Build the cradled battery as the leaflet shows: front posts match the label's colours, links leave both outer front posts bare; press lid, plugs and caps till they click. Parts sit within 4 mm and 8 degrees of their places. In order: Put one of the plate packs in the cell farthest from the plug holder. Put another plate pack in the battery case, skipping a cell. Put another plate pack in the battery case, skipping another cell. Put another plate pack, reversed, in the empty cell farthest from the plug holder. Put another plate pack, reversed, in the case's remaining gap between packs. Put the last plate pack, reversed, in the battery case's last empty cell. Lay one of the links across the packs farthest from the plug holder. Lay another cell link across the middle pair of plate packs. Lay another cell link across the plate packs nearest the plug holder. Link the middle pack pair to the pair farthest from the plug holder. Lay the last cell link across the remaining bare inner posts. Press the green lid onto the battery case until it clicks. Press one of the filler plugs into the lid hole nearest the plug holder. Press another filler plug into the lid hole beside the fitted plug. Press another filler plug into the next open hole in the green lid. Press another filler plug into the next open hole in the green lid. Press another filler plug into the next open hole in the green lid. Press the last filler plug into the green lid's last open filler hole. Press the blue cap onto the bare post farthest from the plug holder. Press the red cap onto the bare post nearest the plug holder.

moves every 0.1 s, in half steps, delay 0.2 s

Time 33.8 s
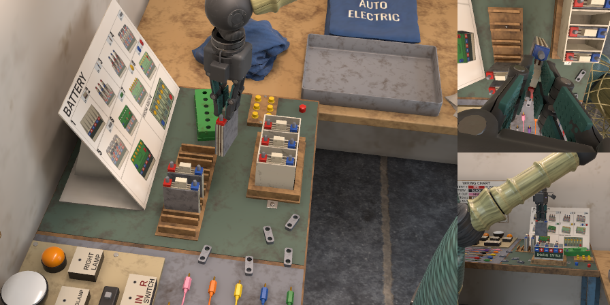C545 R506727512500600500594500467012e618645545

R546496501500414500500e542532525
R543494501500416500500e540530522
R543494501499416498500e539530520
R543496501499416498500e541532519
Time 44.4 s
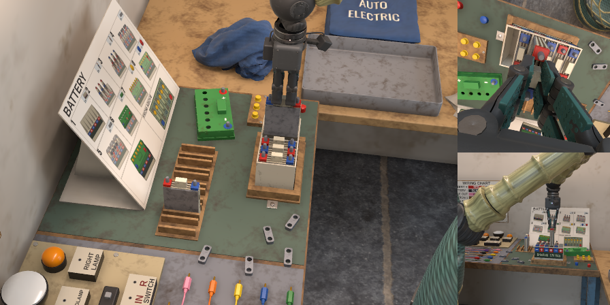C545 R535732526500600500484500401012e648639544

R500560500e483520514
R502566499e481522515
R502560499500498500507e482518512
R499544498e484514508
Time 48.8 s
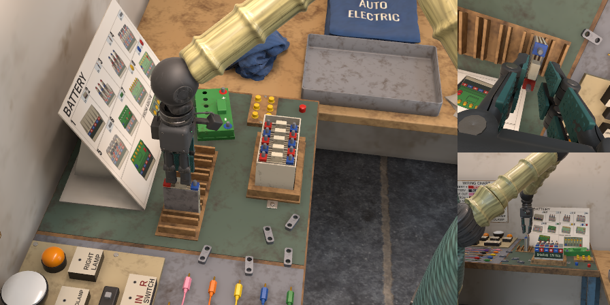C545 R481753489501600500484500401024e582638524

hold
R502502499501500502476
R500500500
hold
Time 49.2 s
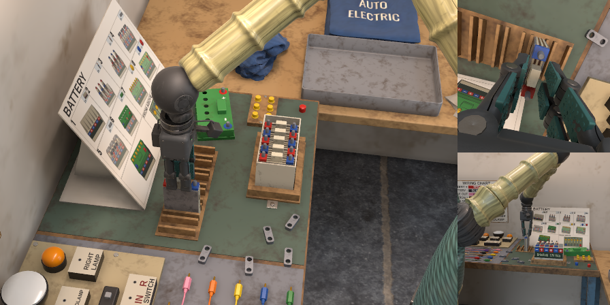C545 R481757489500600500484500401024e580641525

hold
R500498500
R500484500
R500466500
R501452502500496500500
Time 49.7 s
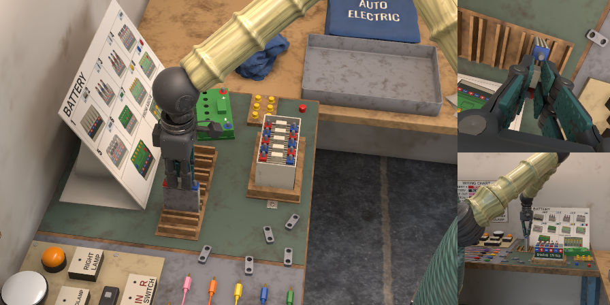C545 R481757489500600501484501401012e580640525

R507448503500490500500e525490510
R520452516500470500500
R534458530500446500500
R545464540499428498500e564520551
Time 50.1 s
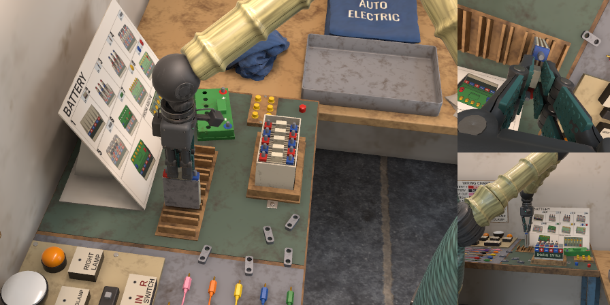C545 R482749489500600501487501401012e584638525

R549466542499418498500e569530558
R551468546499416498500e569532555
R549466547499416498500e570530550
R551466546500416500500e570530545
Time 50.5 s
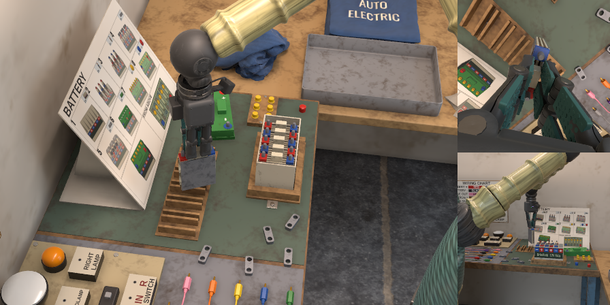C545 R492740499500600501543501410012e601643538

R551468546500414500500e570530543
R553468545499414498500e570530538
R550468544499416498500e567532533
R551468546500416500500e567532530
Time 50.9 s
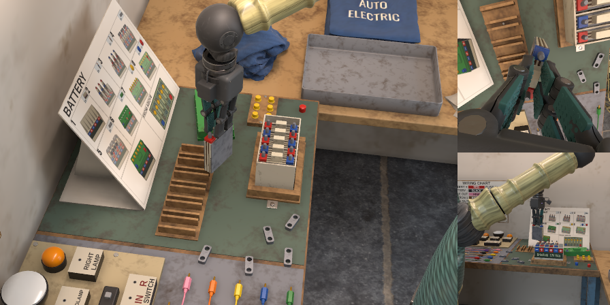C545 R503733509500600500589501454012e617649547

R551470546500414500500e566532529
R551476546501414497500e562534526
R550484544501416497500e558538524
R550492544500416500500
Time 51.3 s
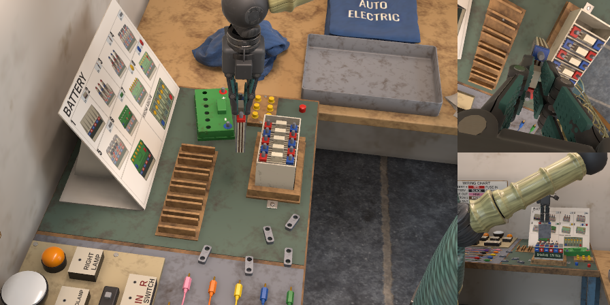C545 R513728518499600500600501508012e628655552

R551494546500414500500
R551496546499416498500
R550496544501418497500e556542516
R544498538502426499500
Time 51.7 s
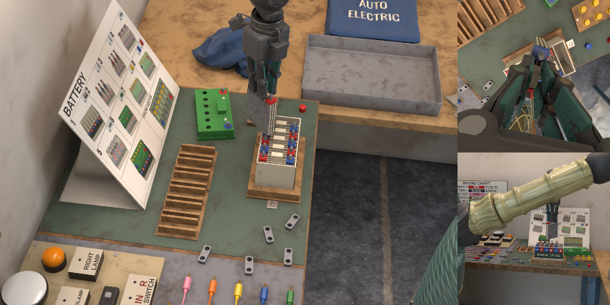C545 R525726528499600500575500566012e642663557

R538500533500436500500
R526506521499456498500
R515514512499472498500
R505520504
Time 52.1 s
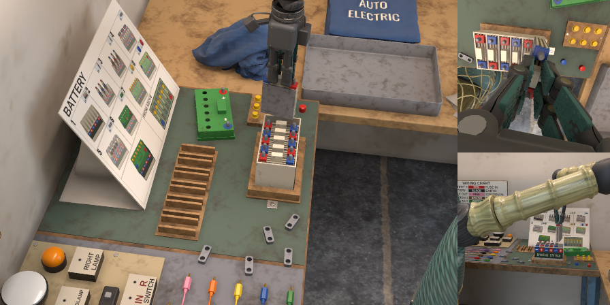C545 R536726537499600500525500597012e654672560

R502520499
R501510497
R499500498
R499496498
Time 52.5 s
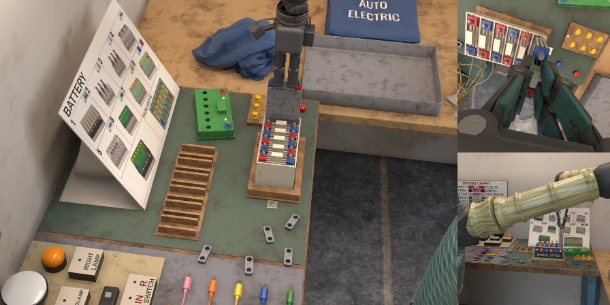C545 R537731539500600500516500599012e655674560

hold
hold
R500502500502498499500
R501510502
R502522499
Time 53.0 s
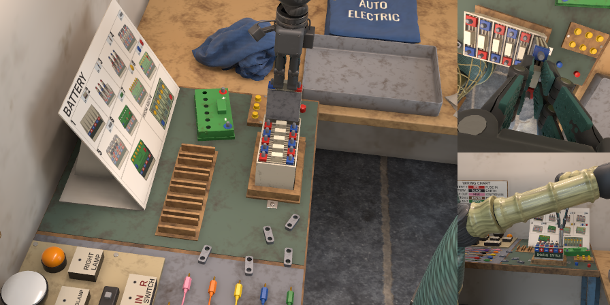C545 R537731539500600500517500599012e655674560

R502532499e502520506
R500546500
R498560501
R500564500
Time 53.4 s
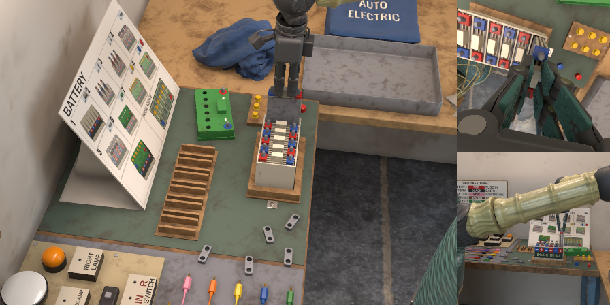C545 R537738539500600500516500599012e655676561

R502558499501500502507
R502542499
R500526500
R500518500
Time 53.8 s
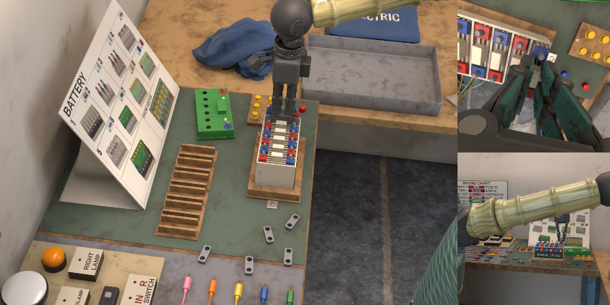C545 R537752539500600500516500599012e654681562

R500514500
hold
hold
R500498500
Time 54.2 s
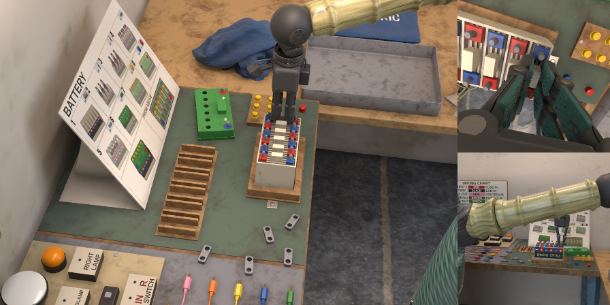C545 R537756539500600500516500599012e654681563

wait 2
R500500500500500500510
hold
R502492499
R501478497e502498499
R499468491500502500512e499496498
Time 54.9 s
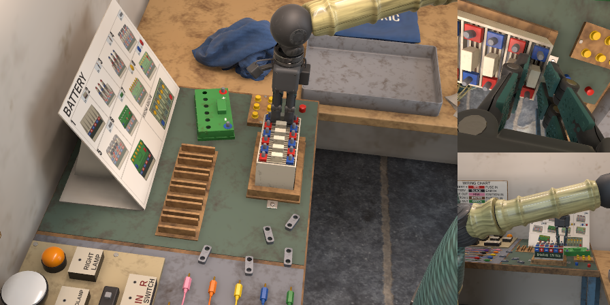C545 R537756540500600500516500599022e654681563

R498466482502508499500e496490498
R493474459500520500500
R490488430500536500500
R488498408500548500500
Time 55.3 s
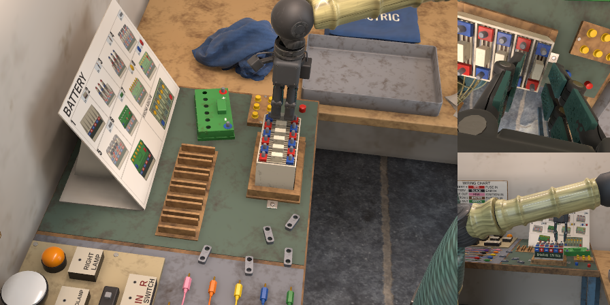C545 R537749537500600501521499598034e654680562

R486502397500554500500e447468492
R485504393500558500500e440470491
R485506393500558500500
R485508393498558501500
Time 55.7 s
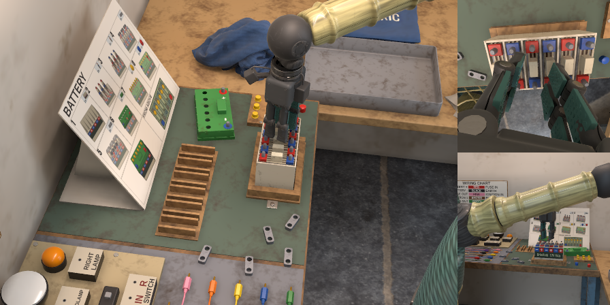C545 R534749517500600501554499584034e646674561

R485514393498558501500e428464480
R486526397498554501500e420472480
R486544404498552501500e415480479
R488556415498546501500e414490477
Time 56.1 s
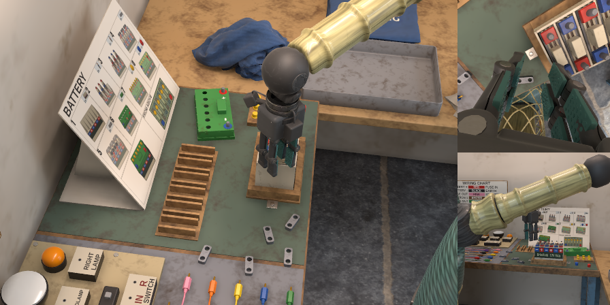C545 R530751494500600501585499553034e630665557

R490560426498540501500e419498478
R492552443498532501500e434502483
R495546463498522501500e452508488
R497538481498510501500e471512495
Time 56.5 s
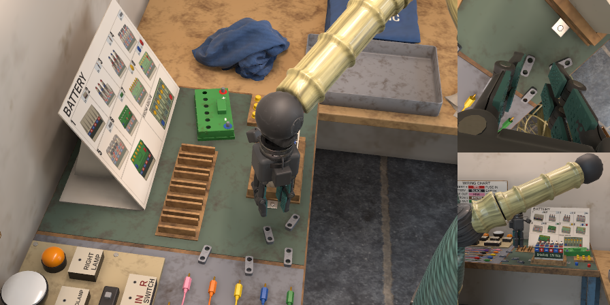C545 R527764475500600501598500521034e608662552

R499530491e484516501
R501520497
R500510500500500500500
hold
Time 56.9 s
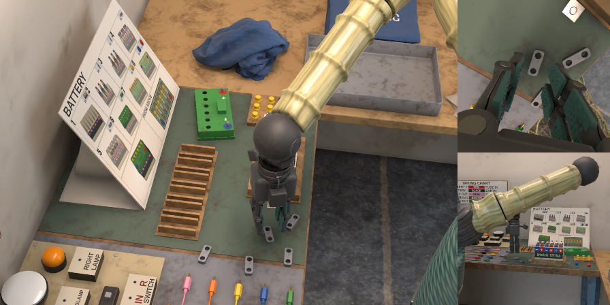C545 R527771472500600500599500516034e604664551

hold
R499510503500500500488
R502522506
R502532506
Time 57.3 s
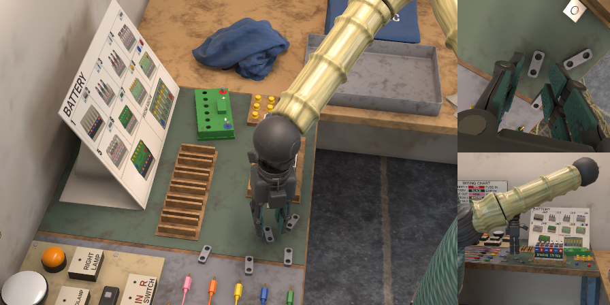C545 R527772473500600500599500516034e603665551

R501536502
R500532500e490524507
R500522500e494518506
hold
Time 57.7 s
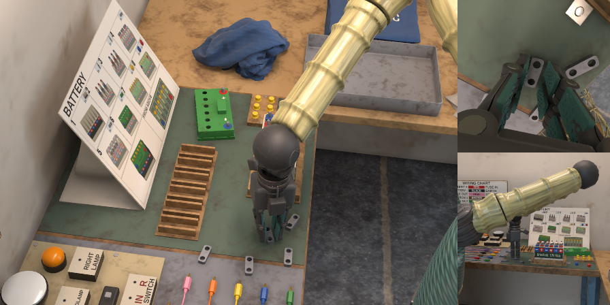C545 R527780474500600500599500516022e601669552

R500502500
hold
R500500500500500500478
hold
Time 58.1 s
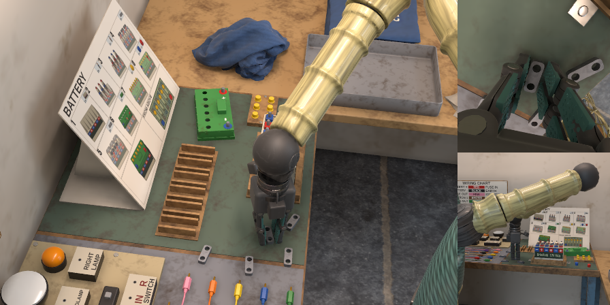C545 R527781474500600500599500516022e601670553

hold
hold
R499492498
R499478498
R500460504500502500500
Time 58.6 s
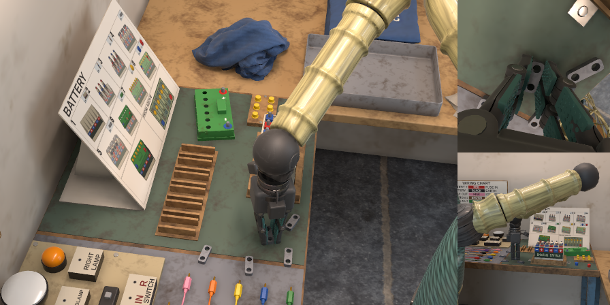C545 R527781474500600500599500516016e601670553

R500448514500504500500
R499436532500508500500e550480508
R496428553500512500500e565484513
R495424565500516500500e571482511
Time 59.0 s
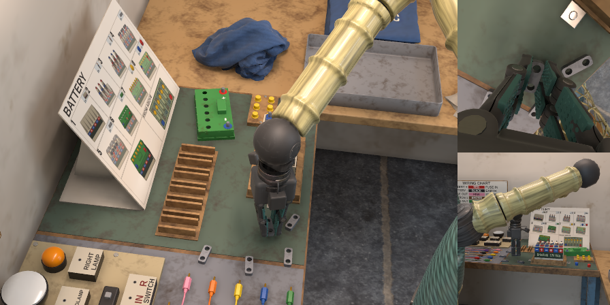C545 R527773475500600500599500515016e605666552

R495426570500518500500e569480508
R493430574502520499500e562488507
R493434578502520499500
R493448581502520499500
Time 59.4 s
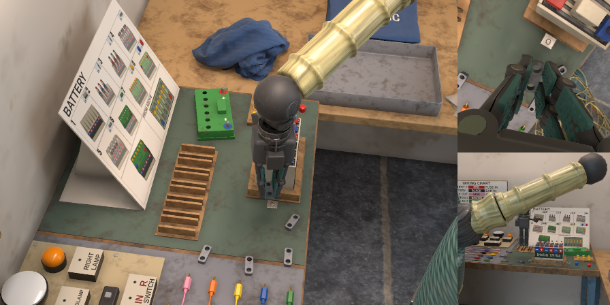C545 R526755490499600500600501502016e624662555

R494464575502518499500
R494484561502516499500
R497502540502510499500e514512507
R497514521500506500500
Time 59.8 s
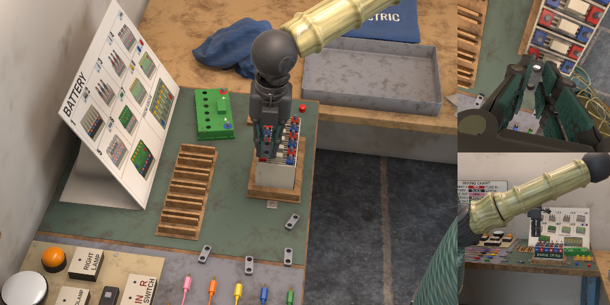C545 R526746506500600500599500489016e632661556

R497522507
R500518500
R501508497
hold
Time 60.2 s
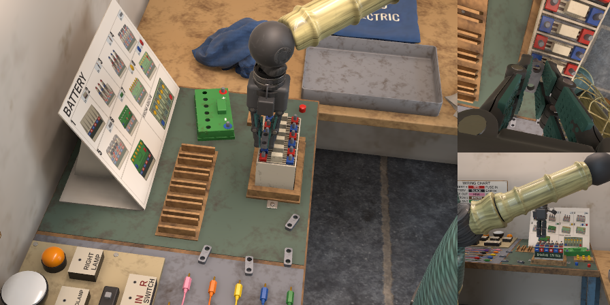C545 R525748512500600500599500483016e633663557

hold
R499500498
hold
hold
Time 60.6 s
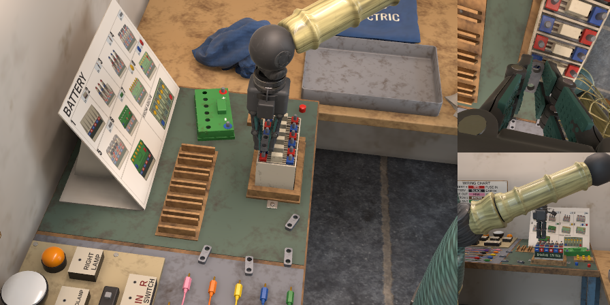C545 R525749512500600500599500483016e633664557

R499504498
R501510497500498500500
R501512497
R499512498
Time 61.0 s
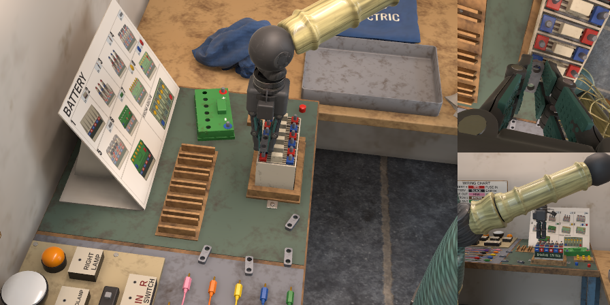C545 R525750511500600500599500484016e633664557

R499510498
R499508498
hold
hold
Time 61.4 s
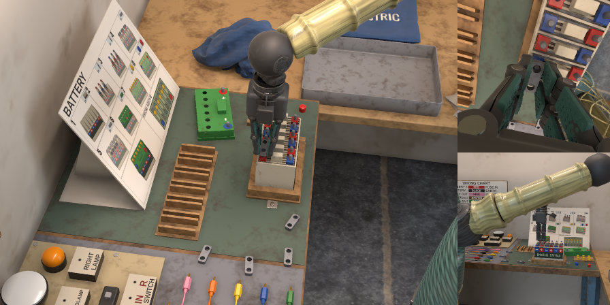C545 R525753511500600500599500484016e632664557

hold
R499500498501500502510
R500500500501500502504
R502500499
hold
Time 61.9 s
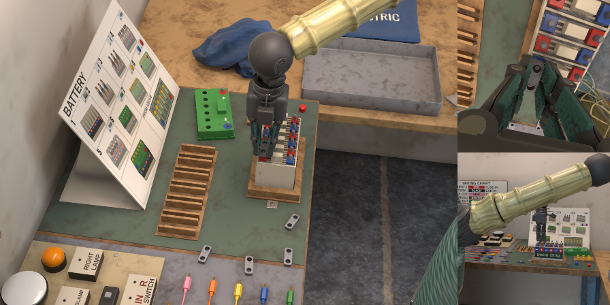C545 R525753511499600500599501484025e632665557

R499492498
R499478498
R503468493502502499514e505492497
R509470485502506499500
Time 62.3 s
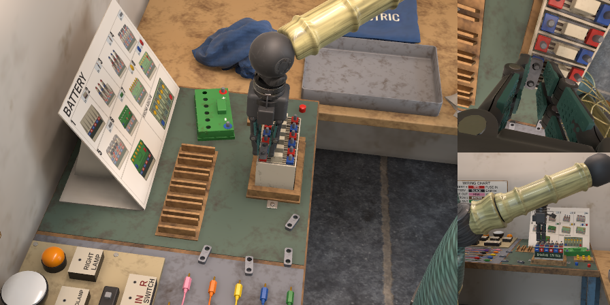C545 R525753511499600500599501484020e632664557

R520484465500516500500
R534500438500526500500
R546520420500532500500e495484492
R547536417500534500500e487492494
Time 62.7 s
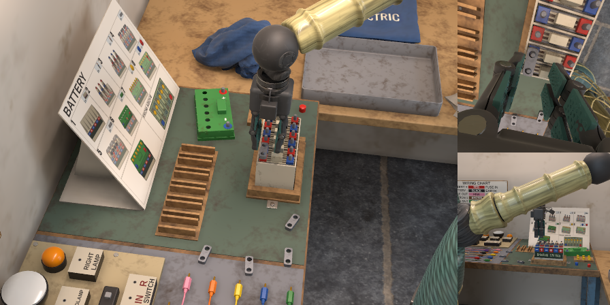C545 R527747507499600501598501478034e634662556

R544556424499532498500e475498497
R535570437497528499500e466504498
R526572452497520499500e465510501
R518562469500512500500e469516503
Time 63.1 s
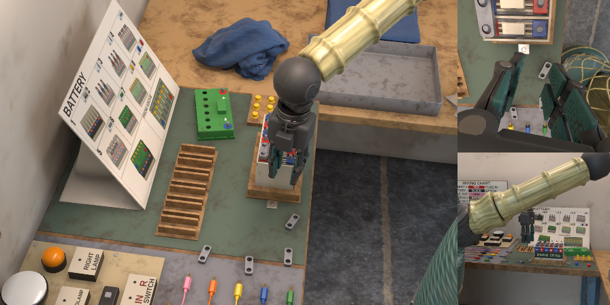C545 R537755490500600501590501456034e631659555

R511548483500508500500
R505536492
R501522497
hold
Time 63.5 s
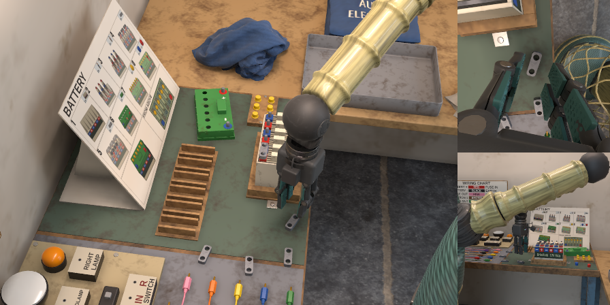C545 R541768483500600501584501446034e623662555

hold
hold
R498510501500498500488
R497524499
